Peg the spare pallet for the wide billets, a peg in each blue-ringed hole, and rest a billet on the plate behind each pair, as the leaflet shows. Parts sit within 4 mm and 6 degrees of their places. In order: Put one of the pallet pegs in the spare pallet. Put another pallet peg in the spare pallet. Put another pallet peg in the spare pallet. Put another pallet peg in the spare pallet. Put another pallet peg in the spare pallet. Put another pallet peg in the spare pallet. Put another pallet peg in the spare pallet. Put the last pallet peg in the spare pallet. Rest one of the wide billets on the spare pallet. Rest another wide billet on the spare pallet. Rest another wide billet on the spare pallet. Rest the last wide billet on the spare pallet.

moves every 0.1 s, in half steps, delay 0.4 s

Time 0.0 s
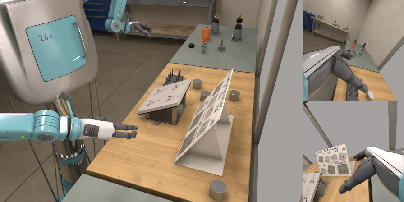C532 R469620407540547578588504453096t515488623i521606624m504606625e360580366 L494603594590543496494502400096t515512623i521394624m504394625e464522592

hold
B499502504
B496506514
B492512527
B488518540
B485523552
B482527562
B479529568
B478531572
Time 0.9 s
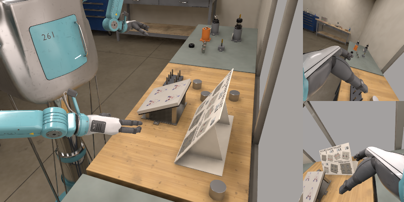C532 R474620418534547581591504459096t515488623i521606624m504606625e368580370 L485603607590543503502502400096t515512623i521394624m504394625e456522602

B477532574
B478531573
B479529569
B481527563
B484523554
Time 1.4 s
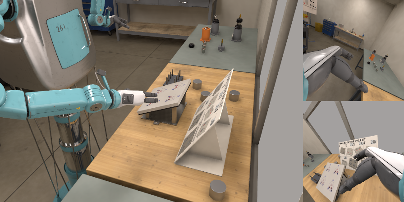C532 R486620462512547587599504484096t515488623i521606624m504606625e396580387 L448603647586543526527502404096t515512623i521394624m504394625e421522634

B488518543
B491513530
B495507517
hold
hold
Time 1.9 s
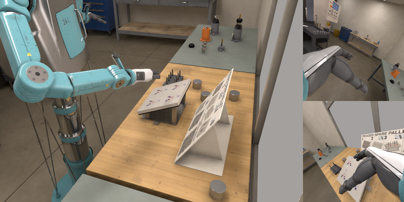C532 R486620500493547588600504506096t515488623i521606624m504606625e415580407 L408604673579543544548502412096t515512623i521394624m504394625e385522654

hold
hold
hold
hold
hold
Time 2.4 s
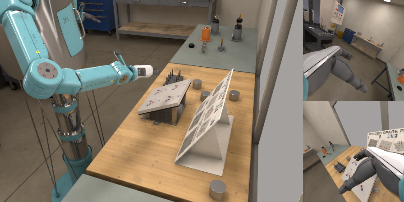C532 R486620504490547588599504509096t515488623i521606624m504606625e417580410 L403603674577543546551502414096t515512623i521394624m504394625e380522656

hold
L511500495t500496501i500505501m500505500
L519498493t500490501i500510501m500511500
L515498494t500489501i500512501m500512500
L507500496t500488500i500512500m500512500
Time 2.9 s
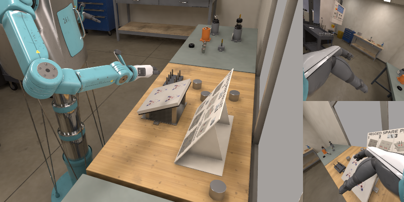C532 R486620504490547588599504509096t515488623i521606624m504606625e417580410 L403603674577543546551502414096t515512623i521394624m504394625e379522656

Lt500488500i500511500m500512500
L500500500t500488500i500511500m500512500
Lt500487500i500511500m500512500
Lt500488500i500511500m500512500
L505502502499500498500t500489500i500512500m500512500
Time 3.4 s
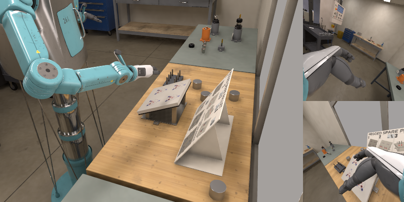C532 R486620504490547588599504509096t515488623i521606624m504606625e417580410 L406603673577543547551502414072t515497624i521411626m504410625e380522656

L515504503498496492500t500490500i500512500m500512500
L529510508496492484500t500491500i500512500m500512500
L545514513494490476500t500490500i500506500m500505500
L561516514492486466500t500497500i500505500m500505500e523530506
L574518514487482457500t500496500e530538505
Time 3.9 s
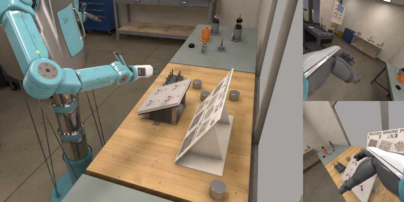C532 R486620504490547588599504509096t515488623i521606624m504606625e417580410 L407603674578542547552500414037t515480624i521428626m504428625e380523656

L588520514483476450500t500498499i500503499m500502499e531544504
L602518511480470443500t501491498i500507498m500503499e536548504
L610516504474466437500t500499500i500501500m500501500
L615512497469460431500t500495499i500503499m500502500
L620510488464454424500t500492498i500505499m500503499
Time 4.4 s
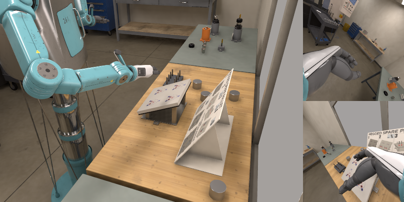C532 R486620505490547588599504509096t515488623i521606624m504606625e417580410 L424607677581520556559473424020t515472624i521437626m504436625e386531657

L622508476455450422500t499501500i500497500m500499500e554554488
L622504462448446421500
L618502449440442423500t499506502
L622494435435440421500i500498501e558542477
L616488420429438426500e556542474
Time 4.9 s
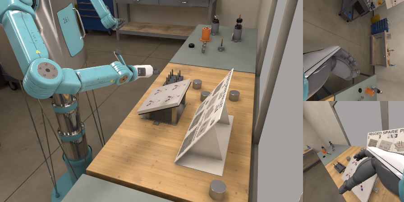C532 R486620505490547588599504509096t515488623i521606624m504606625e417580410 L454609676557495582545418464007t516463622i521443624m504439624e399545656

L610482408422438435500e555536472
L606470399418440441500e553528471
L599460395415444449500e549526468
L589448394416448458500e544522468
L579440399417454466500e541518470
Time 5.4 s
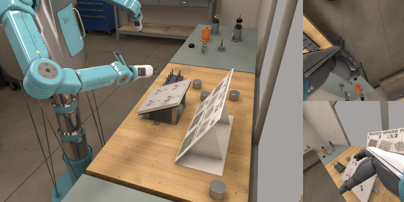C532 R486620505490547588599504509096t515488623i521606624m504606625e417580410 L483609657510532594482407533018t515469624i521437626m504437625e414557649

L569434406423460472500e536516473
L556432417428468478500e532514475
L546434432438474484500
L535440446447480489500
L525452460458486492500
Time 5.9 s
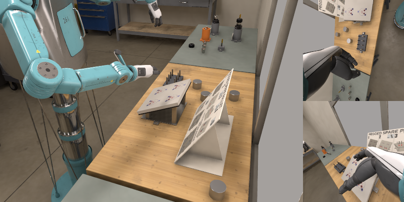C532 R486620505490547588599504509096t515488623i521606624m504606625e417580410 L505597628496589546433464564018t515469624i521437626m504437625e426562640

L516468474470492495500
L507482487485496497500
L502494495
hold
hold
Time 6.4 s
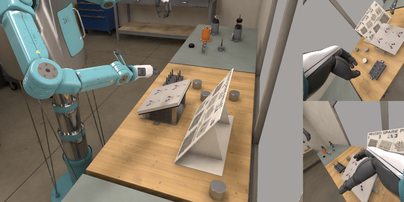C532 R486620505490547588599504509096t515488623i521606624m504606625e417580410 L513583612500600502420498560018t515469624i521437626m504437625e431564636

R510494479498506501500 L522510500
R520486456496514502500 L547522500
R532478432496520502500 L572532499
R540472416495524503500 L583538500
R545468412492528502500 L576534499
R544470415492528502500 L554526500
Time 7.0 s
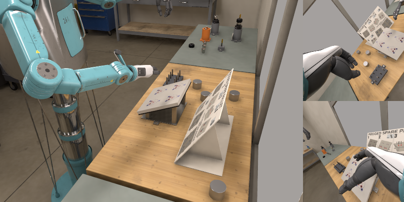C532 R487619502492548587600504506096t515488623i521606624m504606625e415579409 L516584612500600500420500560018t515469624i521437626m504437625e435564633

R534476431496522502500 L528514502
R524484450498516501500 L510504502502498499500
R513492473498508501500
hold
hold
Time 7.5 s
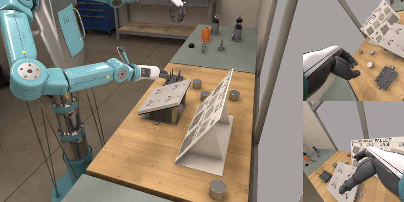C532 R498612480511553584598506483096t515488623i521606624m504606625e409576403 L533592611500600499420500560018t515469624i521437626m504437625e447559621

hold
R500502500 L500502500
R500508500e498512501 L500508500e501510497
R500518500e497526504 L500518500e503522496
R500528500e496536505 L500528500e503534496
R501536502e497544504 L500536500e501540497
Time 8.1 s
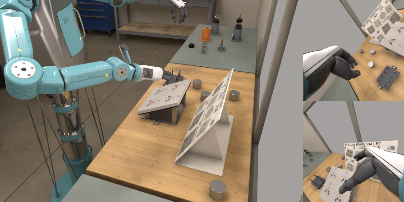C532 R500611475515553583597507478096t515488623i521606624m504606625e408575402 L534592611500600500419500559018t515469624i521437626m504437625e448559621

R501544502e497550504 L500544500e501546497
R500552500e496552505 L500552500e501550497
R500550500e497550504 L501550497e501548497
R500544500e498546501 L501544497e502546499
R500542500e498546501 L500540500e503544501
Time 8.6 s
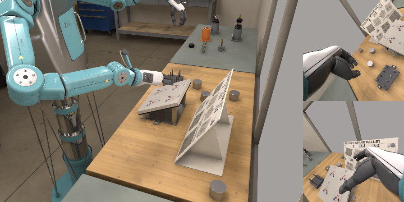C532 R500616475515553583597507478096t515488623i521606624m504606625e408582403 L534598611500600500419500559018t515469624i521437626m504437625e448565621

R500542500e498546501 L499542503e501544502
R500538500e498544501 L501540502e501544502
R500540500e498544501 L500542500e503544501
R500538500e500542500 L499538498e503542501
R500536500e500542500 L500536500e503542501
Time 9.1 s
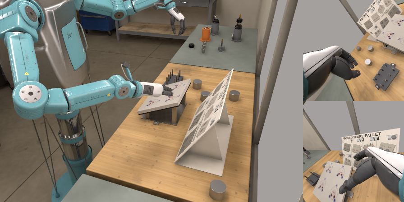C532 R500630475515553583597507478096t515488623i521606624m504606625e407597404 L534612611500600500419500559018t515469624i521437626m504437625e448580620

R500540500e500544500 L500540500e504544503
R500544500e500546500 L500542500e502546504
R500544500e500546500 L500544500e502546504
R500542500e500546500 L500542500e504546503
R500538500e500546500 L500540500e504546503
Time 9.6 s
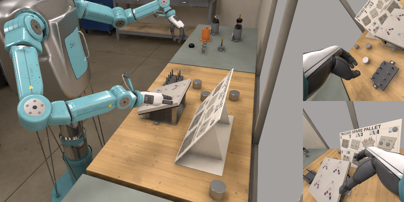C532 R500640475515553583597507478096t515488623i521606624m504606625e407609404 L534622611500600500419500559018t515469624i521437626m504437625e448592621

R500540500e500546500 L500540500e504546503
R500544500e500546500 L500542500e504546503
R500540500e500544500 L500540500e504546503
R500538500e500544500 L500540500e502546504
R500538500e500544500 L500540500e503544505
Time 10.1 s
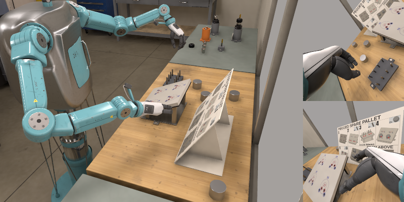C532 R500652475515553583597507478096t515488623i521606624m504606625e407621404 L534633611500600500419500559018t515469624i521437626m504437625e449605622

R500540500e500544500 L500540500e503546505
R500540500e500544500 L500540500e504546503
R500542500e500544500 L500540500e504546503
R500540500e500544500 L500540500e503546505
R500538500e500546500 L500538500e503546505
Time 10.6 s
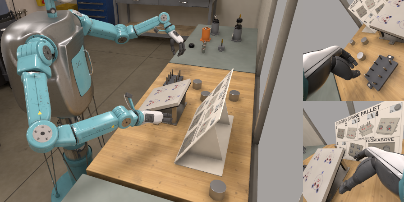C532 R500662475515553583597507478096t515488623i521606624m504606625e406633404 L534644611500600500419500559018t515469624i521437626m504437625e449617623

R500532500e499544498 L500530500e505544506
R500522500e499538498 L498522501e505538506
R500512500e498524501 L498512501e502522504
Le501506502
hold
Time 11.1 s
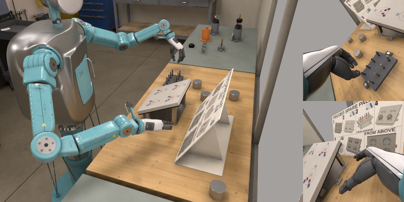C532 R500672475515553583597507478096t515488623i521606624m504606625e406642404 L534654611500600500419500559018t515469624i521437626m504437625e449627624

hold
hold
L519498497
L535498498500502500500
L537512497
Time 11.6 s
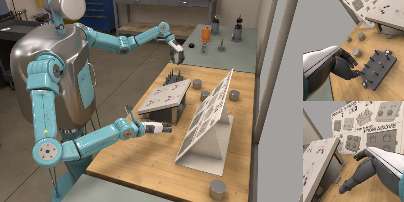C532 R500675475515553583597507478096t515488623i521606624m504606625e406647404 L534656611500600500419500559018t515469624i521437626m504437625e450632625

L524526499
L512522501
hold
hold
hold
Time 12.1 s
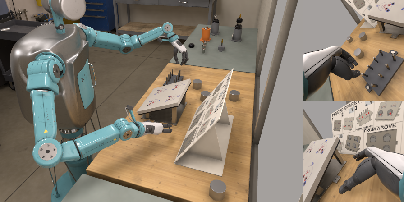C532 R501675475515553583597507478096t515488623i521606624m504606625e406648404 L540659611499600500420500560018t515469624i521437626m504437625e455629620

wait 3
L496522505
L493542508
L493550508
L498548505t501498500i500502500m500502500
L498544501t501495499i500503499m500501500
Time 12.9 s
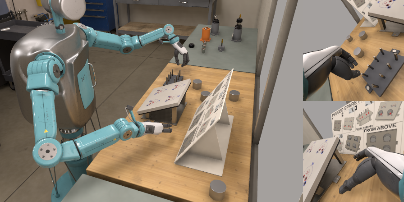C532 R500675475515553583597507478096t515488623i521606624m504606625e406647404 L541660611500600500420500560018t515469624i521437626m504437625e455629620

L500536500t500498500i500502500m500501500
L500520500t500497499i500502499
L500508500t500496499i500503500m500501500
Lt500501500i500500501
Lt500500501i500501501m500502501
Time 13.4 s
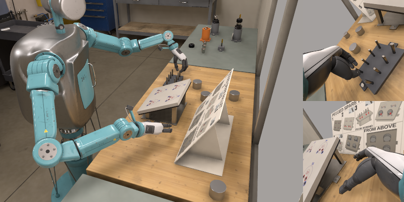C532 R500675475515553583597507478096t515488623i521606624m504606625e406648404 L540672612500600500420500560013t515467624i521439625m504438625e453634619

Lt500498501i500505500m500504500
Li500507499m500505500
Lt500495500i500507500m500506500
Lt500495500i500505500m500505500
Lt500495500i500504500m500505500
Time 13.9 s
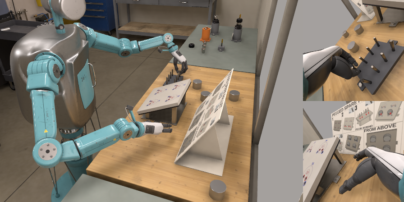C532 R500675475515553583597507478096t515488623i521606624m504606625e406648404 L540674612500600500420500560011t515466624i521440626m504439626e453634619

Lt500498499m500501499
Lt500495497i500504498m500502498
hold
L500498500t500493498i500504499m500504499
L500492500i500501500m500505499
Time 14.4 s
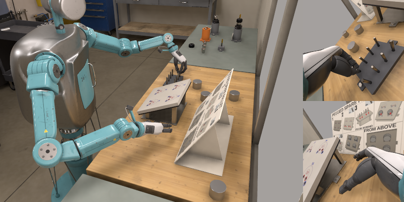C532 R500675475515553583597507478096t515488623i521606624m504606625e406648404 L540674612500600500420500560000t515461625i521448626m504445626e453634619

L500476500t500495499i499503499
L500456500t500495499m500504499
L499432498t500495499i500501500m501502499
L498414492499500498500
L493406477498500496500
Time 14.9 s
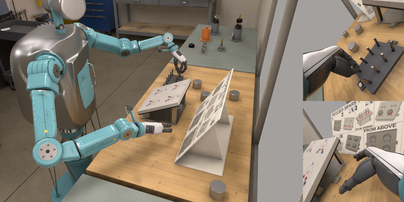C532 R500675475515553583597507478096t515488623i521606624m504606625e406648404 L540673612500600500420500560000t515460624i521451625m504445626e453633619

L487412457497500495500t500496499m500504498
L477436433496500493500
L471462412497500490500t501495498m500504498
L465484401496500488500t501494498i499502499
L464496399494500488500t500493498i499503499m500505498
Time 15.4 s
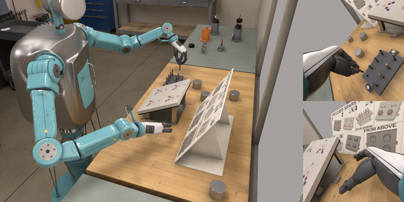C532 R500675475515553583597507478096t515488623i521606624m504606625e406648404 L539653609502600499420502560000t515460625i521452625m504445626e454629622

L462504400494500488500
L458504400495500489500t501492498
L454504402495500489500
L451504404495500489500
L447502406495500489500
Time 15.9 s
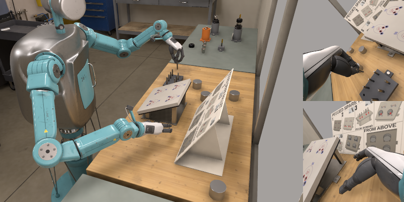C532 R500675475515553583597507478096t515488623i521606624m504606625e406648404 L530645585512599496420512559000t514461625i521453625m504446626e449640619

L444502407495500487500
L438502410495500487500
L436504414495500489500
L431504418495500489500
L428504420496500488500
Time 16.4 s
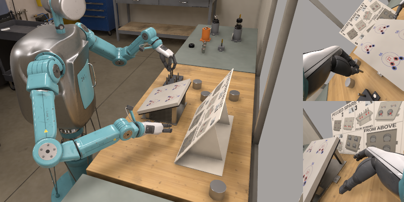C532 R500675475515553583597507478096t515488623i521606624m504606625e406648404 L517646560523597492422523558000t514461625i521452625m503446626e444650612

L424502422496500488500
L423504425495500491500
L425506428495500491500
L431510432497500490500
L440518436497500490500
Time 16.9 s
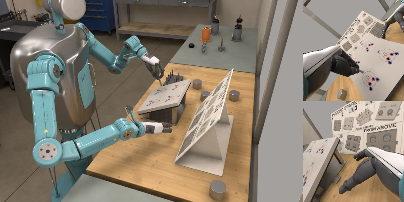C532 R500675475515553583597507478096t515488623i521606624m504606625e406648404 L499647538534593488425534556000t514461625i521452625m503446626e438659602

L455528442498500492500e472520472
L476536458e478514491
L496540475499500498500e479508504
L503528489t501493498i500502499m501504499e486506507
Lt501494498m501503499
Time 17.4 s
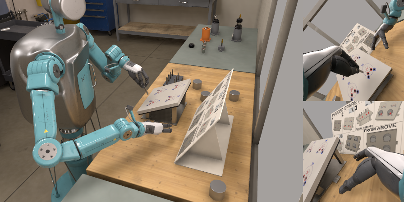C532 R500675475515553583597507478096t515488623i521606624m504606625e406648404 L481650520542590485428543554000t514461625i521452625m503446626e430667591

hold
hold
hold
hold
L502498499
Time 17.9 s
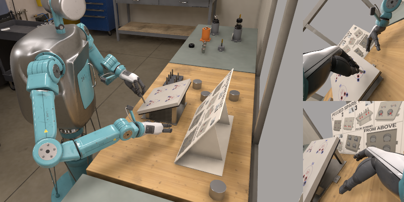C532 R500675475515553583597507478096t515488623i521606624m504606625e406648404 L480656515543589485428544554000t514461625i521453624m504446626e427668592

hold
hold
hold
hold
hold
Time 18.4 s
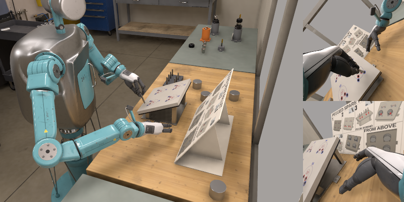C532 R500675475515553583597507478096t515488623i521606624m504606625e406648404 L480656515543589485428544554000t514462625i521453624m504446626e427668592

hold
L503504496502498495500
L506506495504496491500
L508506494507496492500
L506506495507496492500
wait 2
L500502500
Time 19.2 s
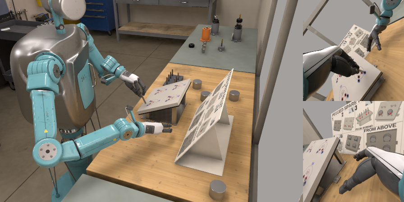C532 R500675475515553583597507478096t515488623i521606624m504606625e406648404 L481657514548587488429546554000t514462625i521453624m504446626e427668591

hold
hold
hold
hold
hold
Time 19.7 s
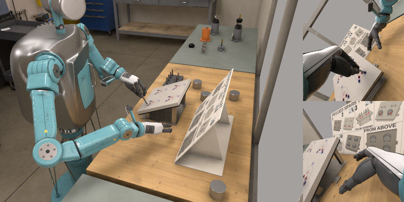C532 R500675475515553583597507478096t515488623i521606624m504606625e406648404 L482657514550586490430547554000t514462625i521453624m504446626e427668590

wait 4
L500504500
L500508500499500503500
L504510498
L508510498
L510512497
L508516498
L505518497
L505516497
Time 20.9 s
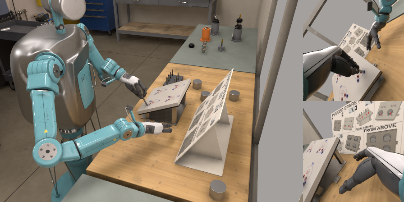C532 R500675475515553583597507478096t515488623i521606624m504606625e406648404 L482659513549587490429546554000t514462625i521453624m504446626e426668591

hold
hold
hold
Lt501496499m500502499
Lt500499500i500499500m500501500
